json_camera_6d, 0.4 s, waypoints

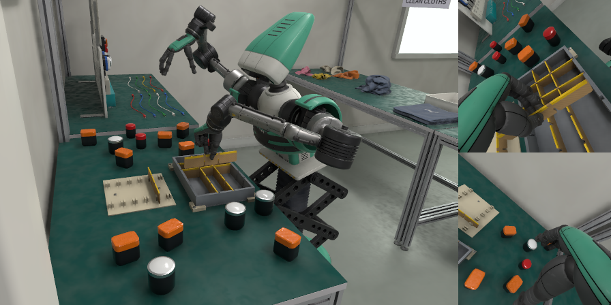R -186 -303 1298, -5 91 40, -89 14 -43, 96, tips 15 -12 123, 21 106 124, 4 106 125, -13 107 122, -28 104 102. L -60 8 1152, -7 92 40, 44 38 -81, 0, tips 15 -40 124, 24 -54 125, 7 -54 125, -10 -42 56, -22 -41 51. Camera 590, 5 -91 -40
{"right": {"position": [-0.186, -0.303, 1.298], "rotation": [0.452, 0.380, -0.807, -0.890, 0.140, -0.433], "gripper": 0.096, "thumb": [0.015, -0.012, 0.123], "index": [0.021, 0.106, 0.124], "middle": [0.004, 0.106, 0.125], "ring": [-0.013, 0.107, 0.122], "little": [-0.028, 0.104, 0.102]}, "left": {"position": [-0.060, 0.008, 1.152], "rotation": [0.897, -0.117, 0.426, 0.436, 0.384, -0.814], "gripper": 0.000, "thumb": [0.015, -0.040, 0.124], "index": [0.024, -0.054, 0.125], "middle": [0.007, -0.054, 0.125], "ring": [-0.010, -0.042, 0.056], "little": [-0.022, -0.041, 0.051]}}

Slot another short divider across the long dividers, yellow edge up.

{"right": {"position": [-0.186, -0.304, 1.298], "rotation": [0.452, 0.380, -0.807, -0.890, 0.140, -0.433], "gripper": 0.096, "thumb": [0.015, -0.012, 0.123], "index": [0.021, 0.106, 0.124], "middle": [0.004, 0.106, 0.125], "ring": [-0.013, 0.107, 0.122], "little": [-0.028, 0.104, 0.102]}, "left": {"position": [-0.054, 0.030, 1.164], "rotation": [0.926, -0.098, 0.364, 0.373, 0.391, -0.842], "gripper": 0.000, "thumb": [0.016, -0.049, 0.121], "index": [0.022, -0.049, 0.124], "middle": [0.006, -0.049, 0.122], "ring": [-0.010, -0.042, 0.056], "little": [-0.021, -0.041, 0.052]}}
